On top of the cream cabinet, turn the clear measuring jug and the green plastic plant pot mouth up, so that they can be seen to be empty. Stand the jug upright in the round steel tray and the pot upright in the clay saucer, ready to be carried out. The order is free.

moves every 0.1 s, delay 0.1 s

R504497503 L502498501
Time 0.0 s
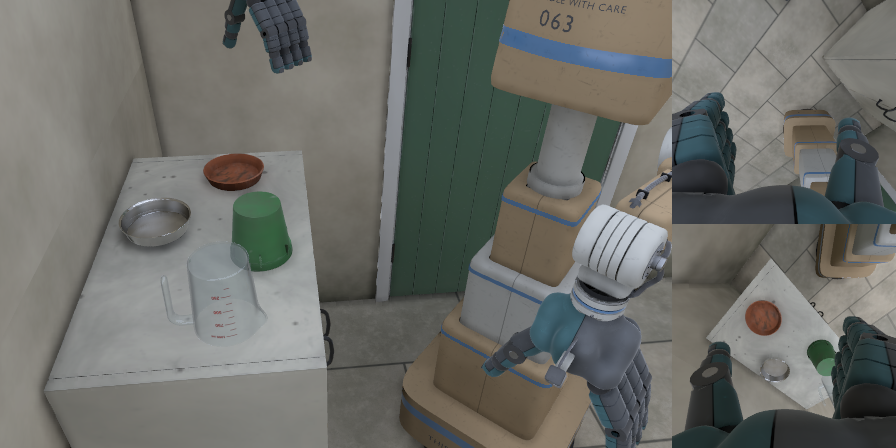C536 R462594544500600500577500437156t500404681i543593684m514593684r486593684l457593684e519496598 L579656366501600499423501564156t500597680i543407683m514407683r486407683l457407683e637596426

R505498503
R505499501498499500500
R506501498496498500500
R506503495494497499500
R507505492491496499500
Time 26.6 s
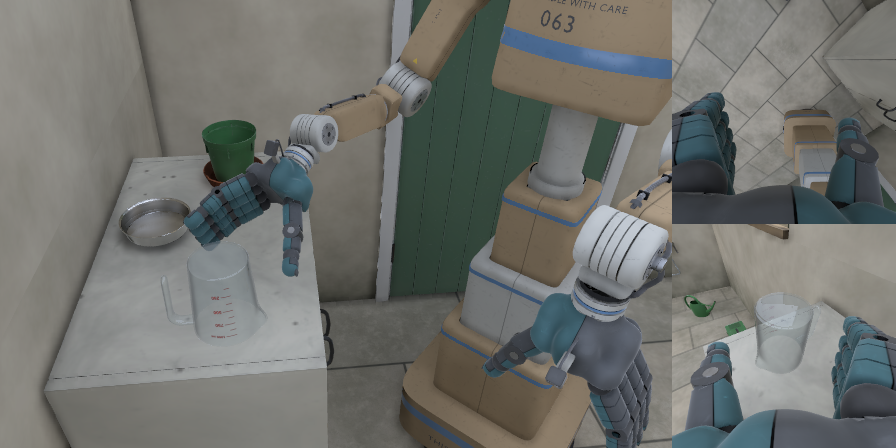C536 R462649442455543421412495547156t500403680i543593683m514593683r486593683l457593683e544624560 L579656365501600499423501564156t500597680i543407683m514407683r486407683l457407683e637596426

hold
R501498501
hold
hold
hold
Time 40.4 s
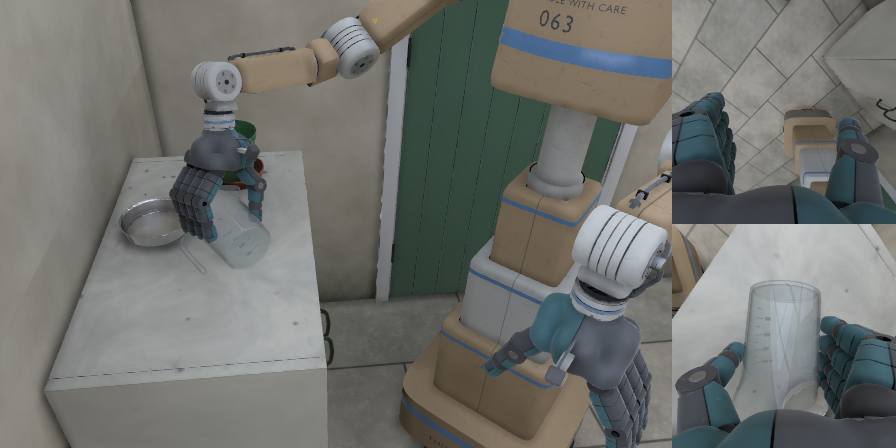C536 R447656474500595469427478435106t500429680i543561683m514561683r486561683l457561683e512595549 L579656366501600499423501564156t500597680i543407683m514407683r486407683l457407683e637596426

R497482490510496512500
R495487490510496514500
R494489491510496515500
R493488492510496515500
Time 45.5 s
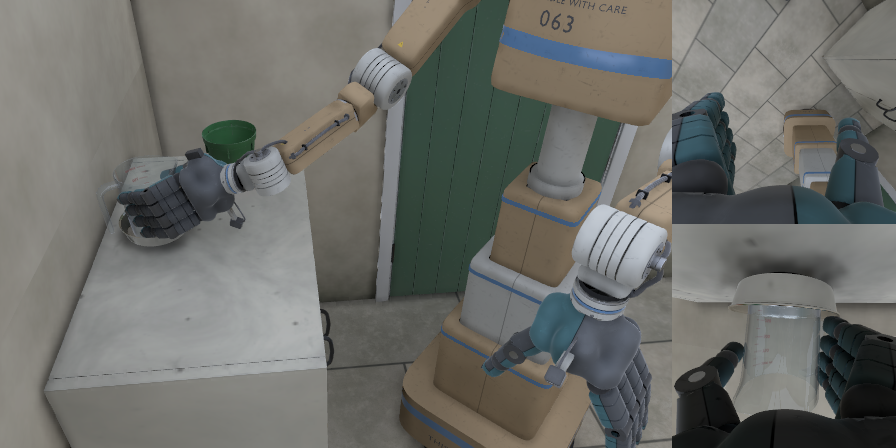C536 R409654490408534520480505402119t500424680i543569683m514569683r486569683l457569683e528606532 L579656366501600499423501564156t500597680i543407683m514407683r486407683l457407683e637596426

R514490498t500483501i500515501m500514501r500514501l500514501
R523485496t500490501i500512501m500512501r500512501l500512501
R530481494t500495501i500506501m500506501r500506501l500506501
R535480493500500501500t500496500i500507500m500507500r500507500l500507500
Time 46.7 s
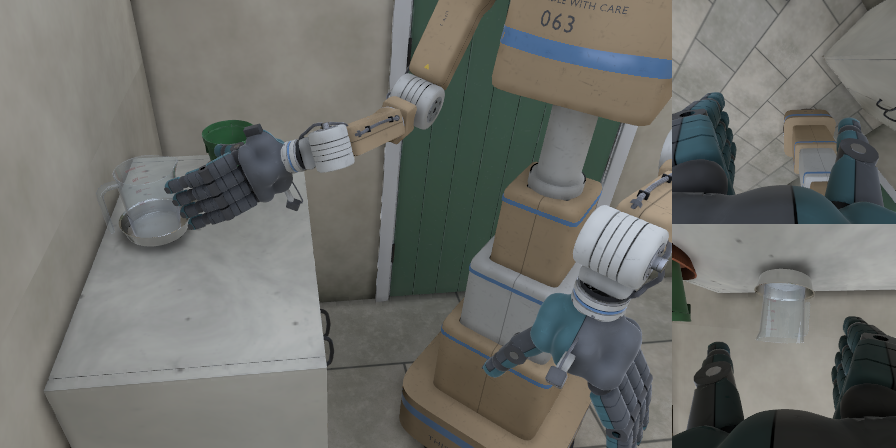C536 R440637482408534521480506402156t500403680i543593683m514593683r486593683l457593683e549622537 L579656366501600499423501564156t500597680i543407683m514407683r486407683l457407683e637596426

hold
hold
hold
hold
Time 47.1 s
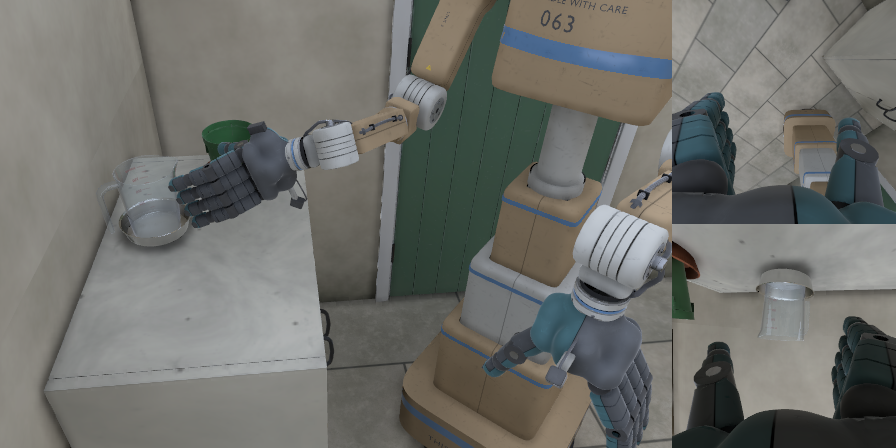C536 R441637483408534521480506402156t500403680i543593683m514593683r486593683l457593683e549622537 L579656366501600499423501564156t500597680i543407683m514407683r486407683l457407683e637596426

hold
hold
hold
hold
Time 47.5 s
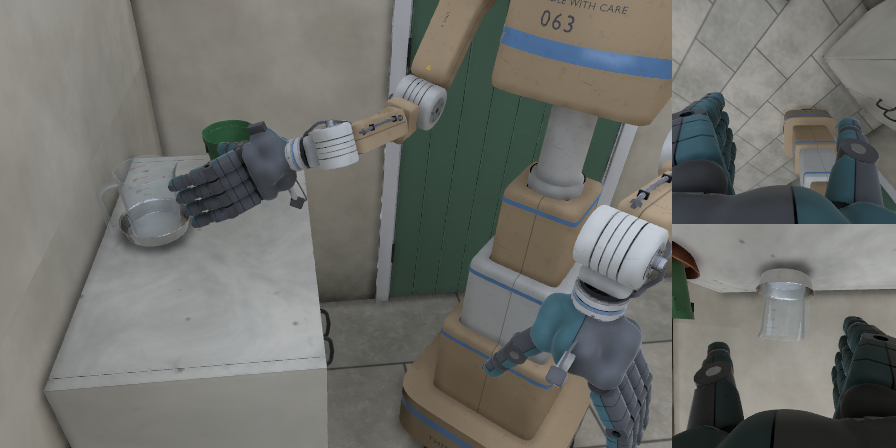C536 R441637483408534521480506402156t500403680i543593683m514593683r486593683l457593683e549622537 L579656366501600499423501564156t500597680i543407683m514407683r486407683l457407683e637596426

hold
hold
hold
hold
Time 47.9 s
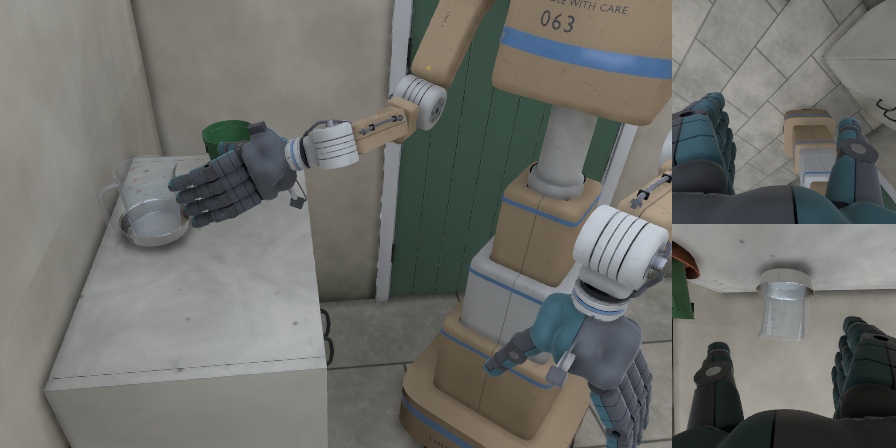C536 R441637483408534521480506402156t500403680i543593683m514593683r486593683l457593683e549622537 L579656366501600499423501564156t500597680i543407683m514407683r486407683l457407683e637596426

done
